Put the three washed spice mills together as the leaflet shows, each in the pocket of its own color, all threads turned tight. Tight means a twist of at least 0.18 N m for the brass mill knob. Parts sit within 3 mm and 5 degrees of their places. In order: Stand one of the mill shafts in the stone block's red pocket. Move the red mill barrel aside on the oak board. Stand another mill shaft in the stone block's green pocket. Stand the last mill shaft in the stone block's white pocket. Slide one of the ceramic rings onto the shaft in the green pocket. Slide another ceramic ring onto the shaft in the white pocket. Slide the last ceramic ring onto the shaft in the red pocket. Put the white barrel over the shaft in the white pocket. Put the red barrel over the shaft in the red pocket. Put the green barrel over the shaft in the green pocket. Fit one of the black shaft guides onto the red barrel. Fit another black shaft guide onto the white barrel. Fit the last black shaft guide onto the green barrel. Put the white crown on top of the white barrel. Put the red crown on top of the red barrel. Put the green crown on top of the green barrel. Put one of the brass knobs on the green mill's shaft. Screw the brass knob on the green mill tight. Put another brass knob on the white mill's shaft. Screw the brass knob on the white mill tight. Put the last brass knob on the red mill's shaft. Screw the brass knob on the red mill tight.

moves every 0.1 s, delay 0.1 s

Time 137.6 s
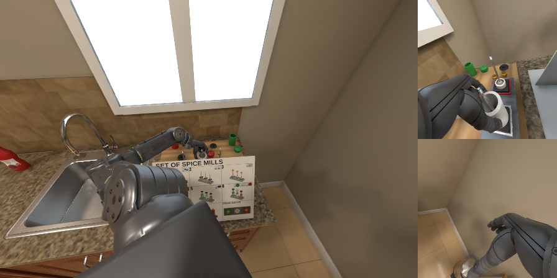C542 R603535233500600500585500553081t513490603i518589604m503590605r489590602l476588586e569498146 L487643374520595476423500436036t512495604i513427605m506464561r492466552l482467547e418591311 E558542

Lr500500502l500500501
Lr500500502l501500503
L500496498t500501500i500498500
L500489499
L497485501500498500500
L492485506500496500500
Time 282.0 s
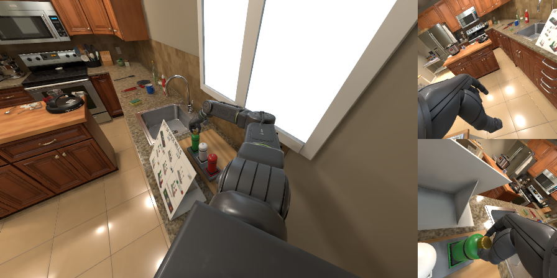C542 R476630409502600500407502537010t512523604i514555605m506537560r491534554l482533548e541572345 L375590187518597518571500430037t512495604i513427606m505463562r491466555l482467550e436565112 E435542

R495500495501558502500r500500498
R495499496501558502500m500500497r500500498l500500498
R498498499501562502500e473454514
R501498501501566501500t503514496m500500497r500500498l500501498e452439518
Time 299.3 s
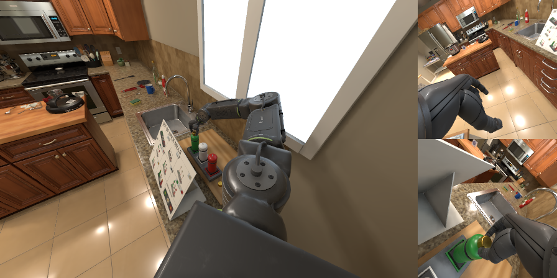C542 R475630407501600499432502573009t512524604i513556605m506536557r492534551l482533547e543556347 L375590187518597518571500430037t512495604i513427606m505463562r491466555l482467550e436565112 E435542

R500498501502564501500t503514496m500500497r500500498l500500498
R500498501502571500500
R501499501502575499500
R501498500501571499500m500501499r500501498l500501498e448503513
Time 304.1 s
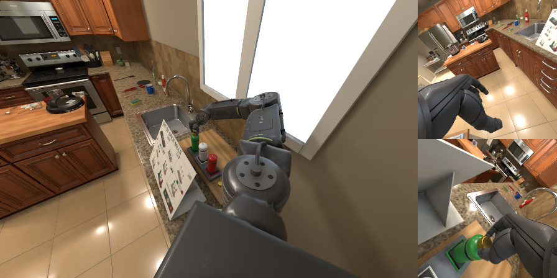C542 R475630407501600499432502573010t512523604i513555605m505537557r492534551l483533546e543556347 L375590187518597518571500430037t512495604i513427606m505463562r491466555l482467550e436565112 E435542

R500498501502564501500
R501498501502571500500m500500498r500500498l500500498
R501498501502575500500e455501514
R500498501502572499500
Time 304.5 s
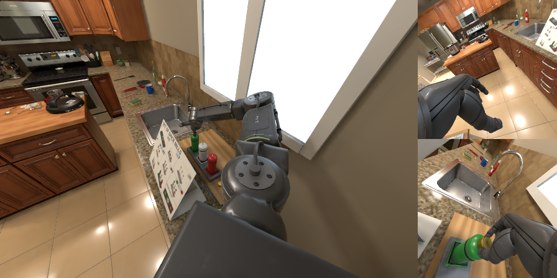C542 R475630408500600499494501600010t512523604i513554605m505537554r492534549l482533544e539556348 L375590187518597518571500430037t512495604i513427606m505463562r491466555l482467550e436565112 E435542

R500498500501567499500t503515496m500501499r500501499l500501499
R501499499500560498500e444498507
R501498498500543499500
R501498498500525499500
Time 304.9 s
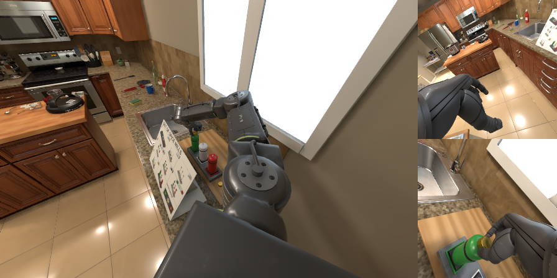C542 R475631408499600500561501579010t512523604i513554605m505537553r492535548l482534543e523557352 L376590187518597518571500430037t512495604i513427606m505463562r491466555l482467550e437565112 E435542

Rr499501499l500501499
hold
hold
R501498499
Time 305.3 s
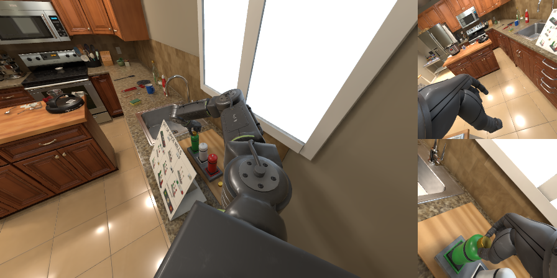C542 R475630408500600500572500569010t512523604i513554605m505538553r491536547l482535543e517556352 L376590187518597518571500430037t512495604i513427606m505463562r491466555l482467550e437565112 E435542

Rt501509498i501492498
R501498499500498500500t500501500i500499500
R501498499500488500500t500499500i500501500
R502498499500467500500t500498500i500501500
R502498498500447500500t500498500i500502500
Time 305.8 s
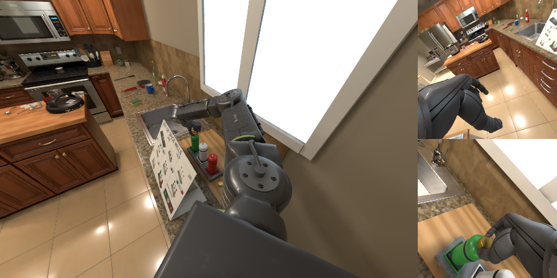C542 R475630408500600500568500574013t512522605i512556605m505538553r491536547l482535543e518556352 L376590187518597518571500430037t512495604i513427606m505463562r491466555l482467550e437565112 E435542

R502499498500433500500t500498500i500502500
R501499498500427500500t500498500
R501499498500425501500
R501499498500427501500m500500501r500500501l500500501
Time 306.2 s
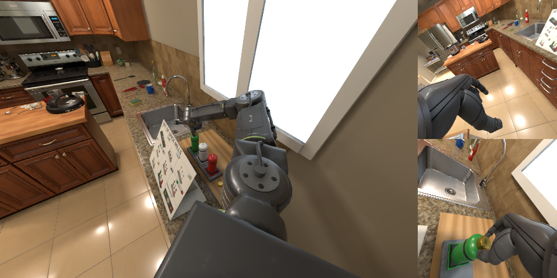C542 R475630408501600499504501600016t512519604i512559605m505538553r491536547l482535543e533556350 L376590187518597518571500430037t512495604i513427606m505463562r491466555l482467550e436565112 E435542

R501499499501434501500m500499504
R501498500501440502500
R501498501501445502500r500500501l500500501
R501498501501448502500r500500501
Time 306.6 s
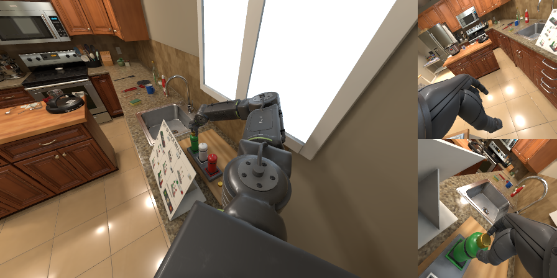C542 R475631407502600498436503577017t512519604i512560605m505537557r491536548l481535543e542556347 L375590187518597518571500430037t512495604i513427606m505463562r491466555l482467550e436565112 E435542

R501498501501450502500r500500501l500500501
R501498501501446501500r500500501
R500497501501438502500
R498496500501442503500r500499501
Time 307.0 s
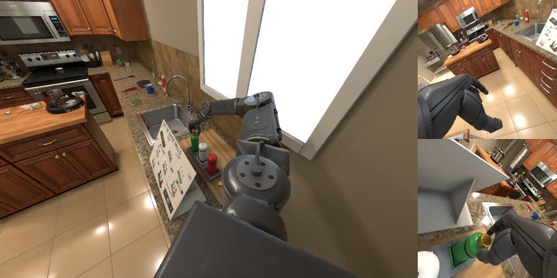C542 R476631408503600499405503531017t512519604i512560605m505536557r491536549l481535544e539556348 L375590187518597518571500430037t512495604i513427606m505463562r491466555l482467550e436565112 E435542

R496497499500460504500i501499499
hold
R499498498500493501500i500499500l501499500
Ri500501501m500500502r500500502l500500501
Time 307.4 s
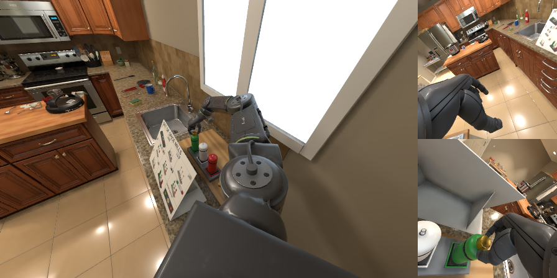C542 R475630408500600500401500488016t512519604i513559605m505537557r491535550l481535545e527559351 L376590187518597518571500430037t512495604i513427606m505463562r491466555l482467550e437565112 E435542

R502498498m500500504r500500503l501498503
Rt501503500i500498500m500500505r500499505l501498505
R501500499500501500500t501505500i500494500
R500500499501502500500
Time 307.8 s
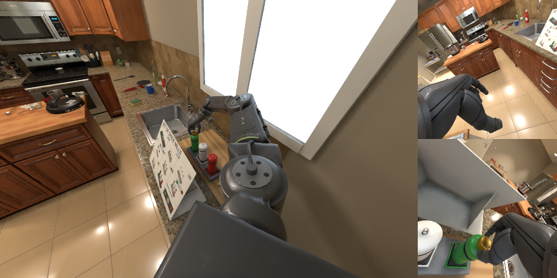C542 R475630408500600500401500487015t512520604i513559605m505536561r491534554l482533549e526560351 L375590187518597518571500430037t512495604i513427606m505463562r491466555l482467550e436565112 E435542

R501500499501504500500t500505500i499500500
R501499498501508500500t500502499i500496499
R502500499500524500500t500508498i501490497m500500499r500500499l500501499
R502500499500541500500t501513496i502484495m500500497r500500497l501500498
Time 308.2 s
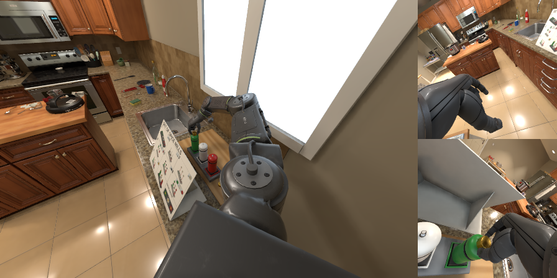C542 R475630408500600501400501493011t512523604i512557606m505536562r491534555l482533550e528559351 L376590187518597518571500430037t512495604i513427606m505463562r491466555l482467550e436565112 E435542

R502499499500552500500t502515496i503483495
R501499498500554501500m500500497l501500498
R500499498501552502500m500500497r500500498l500500498
R499499498501550502500i502485495r500500498
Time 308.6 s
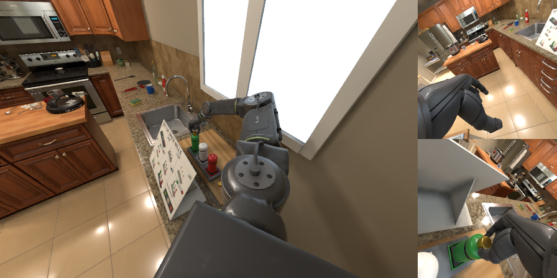C542 R476630408502600499411502545010t511524604i514555605m506537559r491533553l483533547e539556348 L375590187518597518571500430037t512495604i513427606m505463562r491466555l482467550e436565112 E435542

R499499499501550502500t504515495m500500497r500500498l500500498
R499499500501552501500
R500499500501559501500m500500497r500500498l500501498
R500498500502567501500
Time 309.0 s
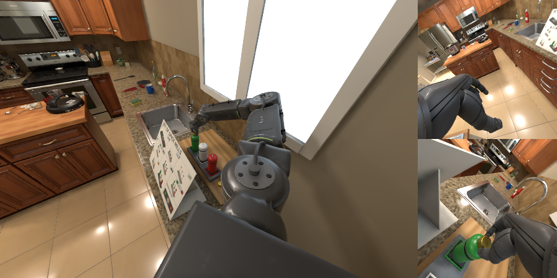C542 R475630407501600499447502585009t512524604i514555605m506537556r492533550l482533545e543556347 L375590187518597518571500430037t512495604i513427606m505463562r491466555l482467550e436565112 E435542

R500498501502573500500
R500498500502574500500m500501499r500501499l500501499e451502514
R500498500501569499500
R500498499501562499500
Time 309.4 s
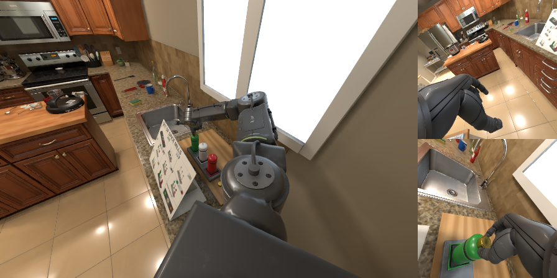C542 R475631408499600499522501598010t512524604i514555605m506537553r492534549l482534544e534557350 L375590187518597518571500430037t512495604i513427606m505463562r491466555l482467550e436565112 E435542

R501499498500553499500e448497507
R501498497500537499500t503515496m500500499r500501499l500501499
hold
R501498499
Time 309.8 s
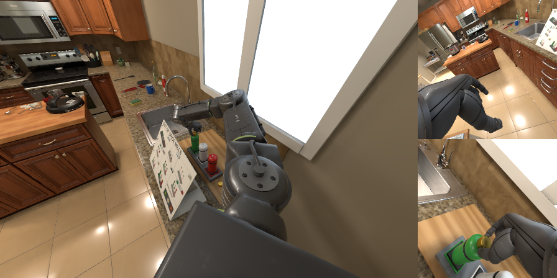C542 R475630408500600500569500572010t513523604i514555605m506538553r492535548l481535543e519556352 L376590187518597518571500430037t512495604i513427606m505463562r491466555l482467550e437565112 E435542

hold
Rr500501499
hold
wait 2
R501498499
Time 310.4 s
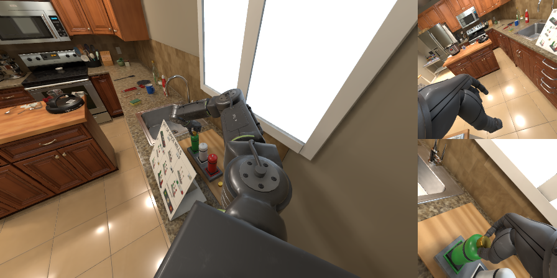C542 R475630408500600500572500570010t513523604i514555605m506538552r492536547l481536542e517556352 L376590187518597518571500430037t512495604i513427606m505463562r491466555l482467550e437565112 E435542

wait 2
R501498498500499500500t503511497i501490497
R501498498500495501500t501503499i500497499
R501498499500476501500t500499500i500501500
R501498499500455501500i500501500
R501498499500437500500t499498500i500501500
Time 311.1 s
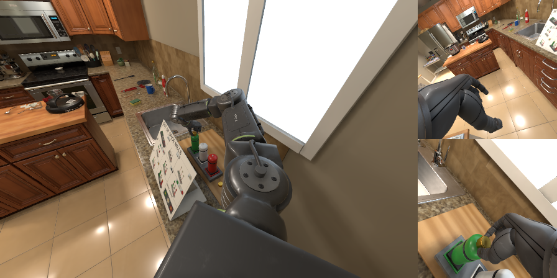C542 R475630407500600500567500574012t513522604i513556605m506538552r492536547l481536542e519556352 L376590187518597518571500430037t512495604i513427606m505463562r491466555l482467550e437565112 E435542

R501498498500428500500t499498500i500502500
R501498498501425500500t500498500
R501499498500425501500i501501500
R501499499501431501500t500499500
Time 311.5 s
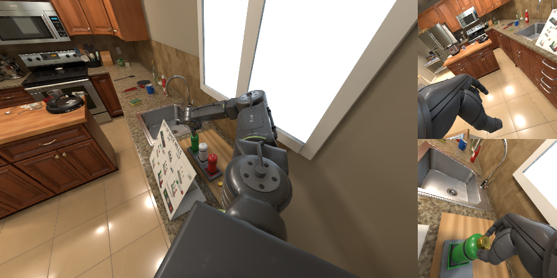C542 R475630408501600499501501600016t513520604i513559605m506538552r492536547l481536542e535556350 L376590187518597518571500430037t512495604i513427606m505463562r491466555l482467550e436565112 E435542

R501498500501438502500
R501498500501444502500i500499500
R501497501501447502500i500498500
R501498501501449502500
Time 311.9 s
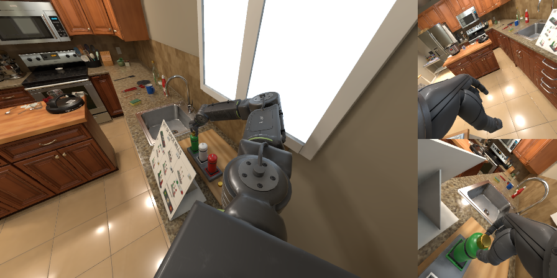C542 R475631407502600498435502576017t513519604i514560606m506538552r492536547l481536542e543556347 L375590187518597518571500430037t512495604i513427606m505463562r491466555l482467550e436565112 E435542

R500497502501448502500i500498499
R500498501501441502500
R498497500501438502500
R497496499501452503500
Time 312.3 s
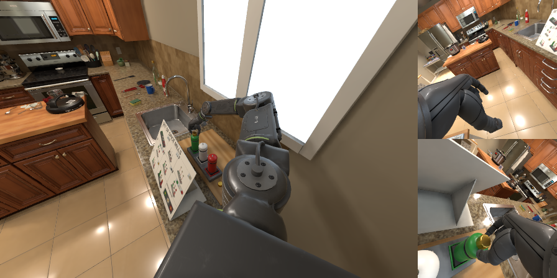C542 R476631408503600499404503528016t513519604i514559605m506538552r492536547l481536542e537557349 L375590187518597518571500430037t512495604i513427606m505463562r491466555l482467550e436565112 E435542

R497497498501472503500
hold
R501498498m500500501r500500501l500500501
Ri499501501m500499505r500499503l500499503
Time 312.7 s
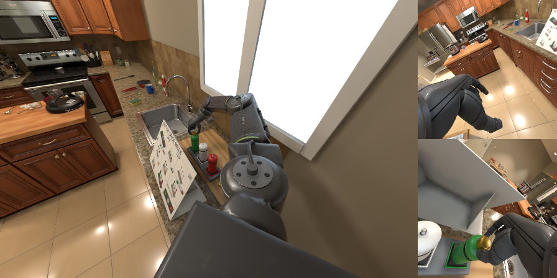C542 R475630407500600500401500487016t513519604i514558605m506538552r492536547l481536542e527559351 L376590187518597518571500430037t512495604i513427606m505463562r491466555l482467550e437565112 E435542

hold
Rm500500505l500500502
Rm500500504r500500502l500500501
Rt500499500i500501500m500500504l501498503
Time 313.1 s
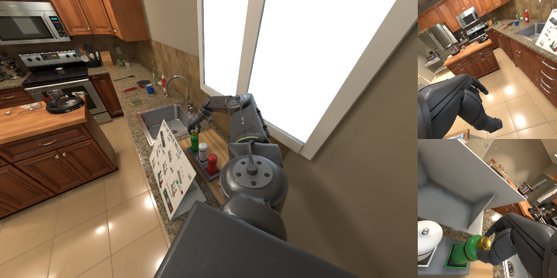C542 R475630408500600500401500486016t513519604i513559606m506537557r492535550l481535545e526559351 L375590187518597518571500430037t512495604i513427606m505463562r491466555l482467550e436565112 E435542

R501500499
R501500499r500500502l500499502
Rm500500501l500500501
Rl500500501
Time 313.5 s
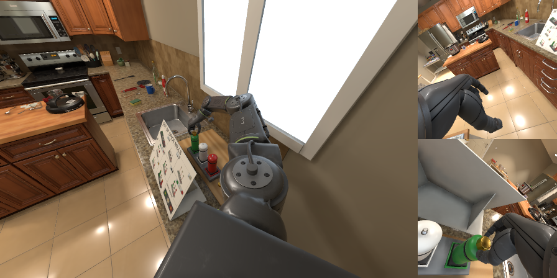C542 R475630408500600500401500487017t513518604i513560606m506536561r492535552l482533548e526559351 L376590187518597518571500430037t512495604i513427606m505463562r491466555l482467550e436565112 E435542

Rm500500501r500500502l501500501
Rl501500501
Ri500498500r500499503
Rt500505500i500494500r500499502l500500501
R501499499500502501500
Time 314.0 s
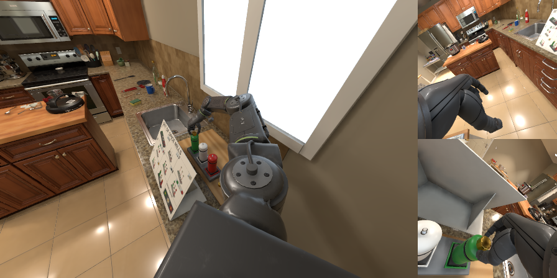C542 R475630408500600500401500487017t513518604i513560606m506536562r492534555l482533549e526560351 L375590187518597518571500430037t512495604i513427606m505463562r491466555l482467550e436565112 E435542

R501500499500503501500i500494500
R501500499500505500500t500499500i500498499
R501500499500517500500t501505499i501492498r500500499l500500499
R502500499500536499500t501512497i502487496m500500497r500500497l500500498
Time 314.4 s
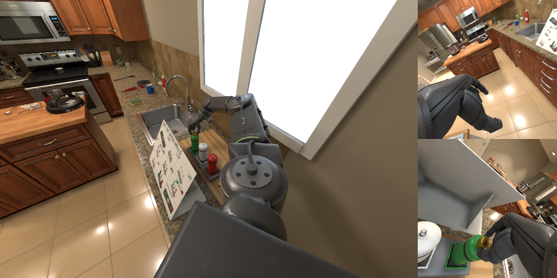C542 R475630408500600500400500490013t513521605i513556606m506536562r492534556l482533550e527559351 L376590187518597518571500430037t512495604i513427606m505463562r491466555l482467550e436565112 E435542

R502500499500549500500t501517495i502484495l501500498
R502499499500553500500l501500498
R500499498501552501500t503515496m500500497r500500498l501500498
R499499499501550502500r500500498
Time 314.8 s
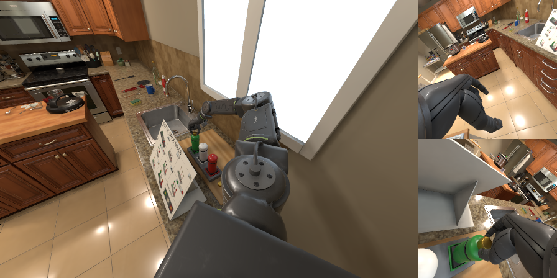C542 R476631408502600499408502539010t510523604i513554605m506536559r492534553l483533548e538557349 L376590187518597518571500430037t512495604i513427606m505463562r491466555l482467550e436565112 E435542

R499499499501550502500t505515496m500500497r500500498l500500498
R499499500501550502500
R500499500501555501500m500500497r500500498l500500498
R500499501501562500500
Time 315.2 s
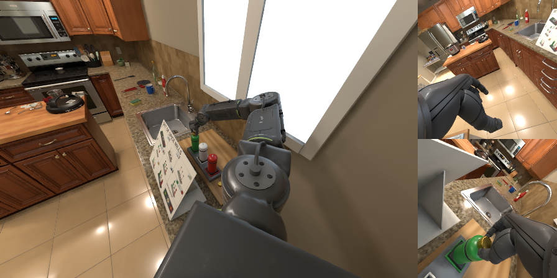C542 R475631407500600499441501581010t511523604i513554605m506537556r492534551l482533546e543556347 L375590187518597518571500430037t512495604i513427606m505463562r491466555l482467550e436565112 E435542

R500499501501570500500
R500499501501575499500m500501498r500501498l500501499
R500499500501572499500e449503513
R501498499501564499500
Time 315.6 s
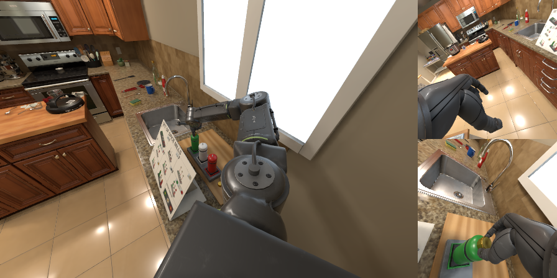C542 R475631408499600499512502599010t512523604i513554605m506537553r492534549l482533544e536557349 L375590187518597518571500430037t512495604i513427606m505463562r491466555l482467550e436565112 E435542

R501498498501555498500
R501499498500545498500r499501499l500501499e454497505
R501498498500530499500
hold
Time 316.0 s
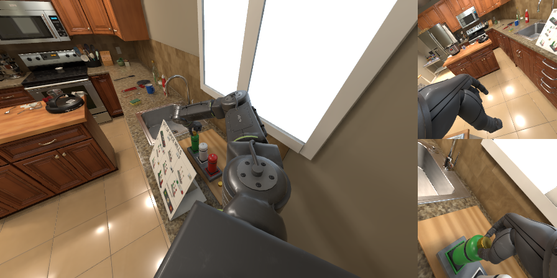C542 R475630408499600500565501576010t512523604i513554605m506538553r492535547l482534543e521557352 L376590187518597518571500430037t512495604i513427606m505463562r491466555l482467550e437565112 E435542

hold
hold
hold
hold
hold
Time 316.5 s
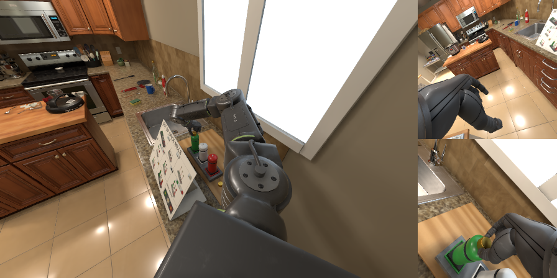C542 R475630408500600500572500570010t512523604i513554605m506538553r491535547l482535543e517556352 L376590187518597518571500430037t512495604i513427606m505463562r491466555l482467550e437565112 E435542

hold
R501498498
hold
hold
Rt505516495r500501500
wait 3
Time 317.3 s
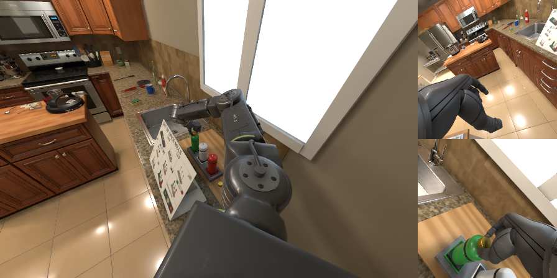C542 R475630408500600500572500570010t513523604i513554605m506538553r491536547l482535543e517556352 L376590187518597518571500430037t512495604i513427606m505463562r491466555l482467550e437565112 E435542

Re496496501
hold
Rt502510497i501490497e495491501
R502498499500499500500t500502500i500498500
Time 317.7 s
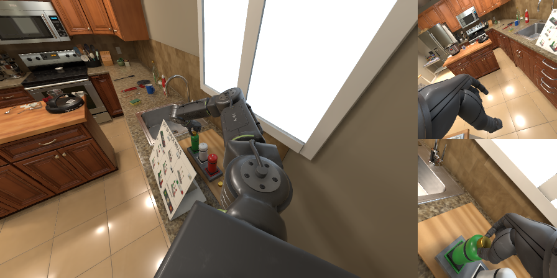C542 R475630408500600500572500570010t513523604i513554605m506538553r491536547l482535543e517555352 L376590187518597518571500430037t512495604i513427606m505463562r491466555l482467550e437565112 E435542

R502498499502496502500t500499500i500501500
R503499498506490506500t500499500i500501500
R504500498510483512500t500498500i500502500
R504501498513476518500t500498500i500502500
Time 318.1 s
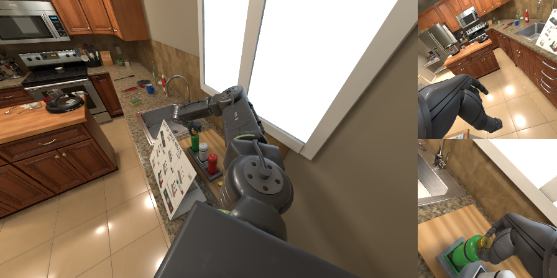C542 R476630408496600504567500574014t513521604i512556606m506538553r491536547l482535543e519554352 L376590187518597518571500430037t512495604i513427606m505463562r491466555l482467550e437565112 E435542

R504501498514470523500t500495500i500505500m500499502r500500501l500500501
R504501499514468526500m500499506r500500503l501498502
R503502499512466528500t500498500m500499507r500499504l500498504
R503502499510466529500m500499506r500497504l500499503
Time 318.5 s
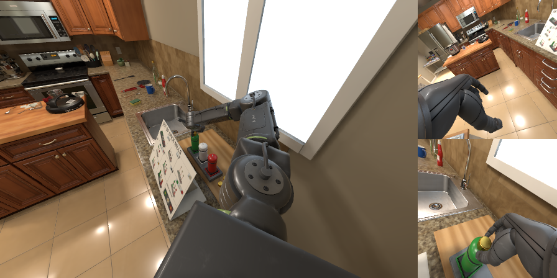C542 R475631408470595513541501591020t513517604i512561606m506536556r492536549l482534544e536556349 L376590187518597518571500430037t512495604i513427606m505463562r491466555l482467550e436565112 E435542

R502502499507466529500m499500504r500498504l500500502
R502501500505469528500r500499504l500500501
R503502500502471526500l500500501
R503504497499475521500m500501501l500500501
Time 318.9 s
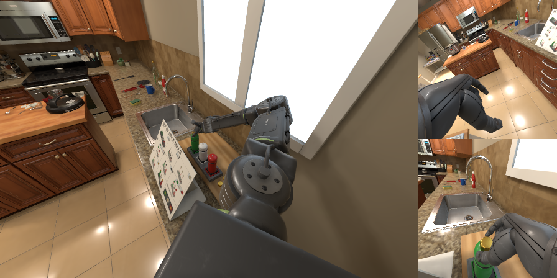C542 R474631409440580504507500600020t513517604i512562606m505536561r492534554l482533547e549558344 L375590187518597518571500430037t512495604i513427606m505463562r491466555l482467550e436565112 E435542

R503504497498480516500l501500501e499509499
R502502498498485512500l501500501
R501498501499489511500l500500501
R501497503500490511500l500500502
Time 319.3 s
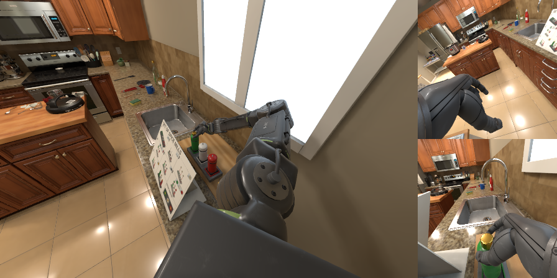C542 R474632407428568487484502599020t513517604i512563606m505537562r492534555l482533548e550561343 L375590187518597518571500430037t512495604i513427606m505463562r491466555l482467550e436565112 E435542

R501498502500490510500
R501500501499489510500
R500500501497486513500
R500500500495483514500
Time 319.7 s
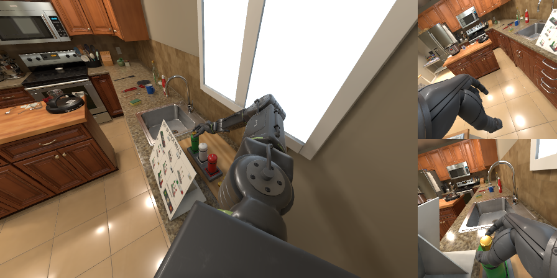C542 R474632408422559478473500596020t513517604i512562606m505537562r492534555l482533550e544558346 L375590187518597518571500430037t512495604i513427606m505463562r491466555l482467550e436565112 E435542

R499500499496486512500
hold
hold
hold
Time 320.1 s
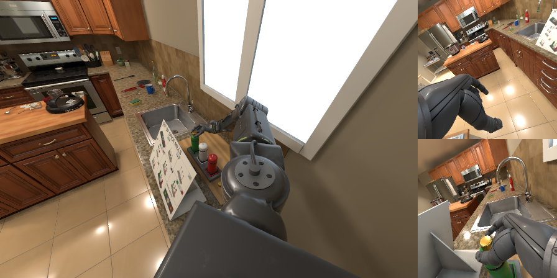C542 R474632407420549465460500592020t513517604i512562606m505537562r492534555l482533550e532561350 L375590187518597518571500430037t512495604i513427606m505463562r491466555l482467550e437565112 E435542

hold
Ri500498500
Rt500505500i500494500
Ri500494500
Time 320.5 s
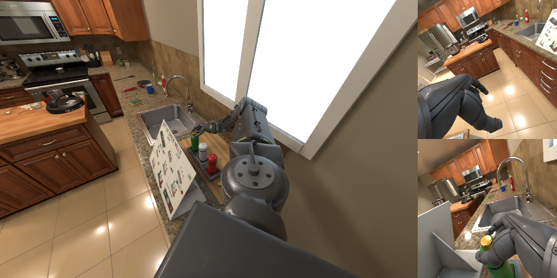C542 R474631407420548465459500591020t513517604i513561606m505537562r492534555l482533550e531561350 L375590187518597518571500430037t512495604i513427606m505463562r491466555l482467550e436565112 E435542

Rt500505500i500494500
Rt500504500i501493500
Rt500504500i501493500
Rt500504500i501493500
